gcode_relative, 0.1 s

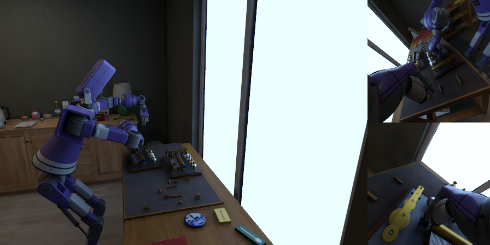R 407 164 93, -1 1 -100, 99 11 -1, 0, tips 11 41 124, 17 49 125, 6 44 65, -10 42 58. L 473 433 204, 0 0 -100, -17 99 0, 0, tips 15 -41 124, 23 -50 125, 6 -50 125, -10 -41 61. Base. Camera 316 -1503 748, 25 93 -27, 97 -26 0

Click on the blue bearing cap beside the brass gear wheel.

T1 G91 G1 X-0.2 Y-1.7 Z9.4 A-0.1 B-0.2 C2.1 S0.1
T1 M100 (thumb) 0.4 1.5 -0.7
T1 M100 (index) 0.7 -2.4 -0.4
T1 M100 (middle) 0.0 -0.1 1.0
T1 M100 (ring) 0.0 -1.0 1.8
